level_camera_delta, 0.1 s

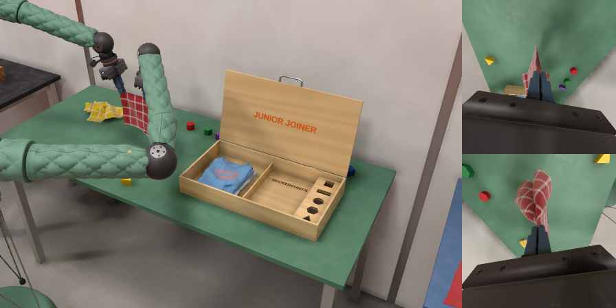R -347 892 1729, -17 97 19, -50 8 -86, 2. L -462 892 1794, 25 97 -6, 50 -8 86, 2. Base. Camera 1172, 0 56 83, 100 0 0

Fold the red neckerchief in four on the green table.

R503499500500498499503 L502499499500498500502 B500500500
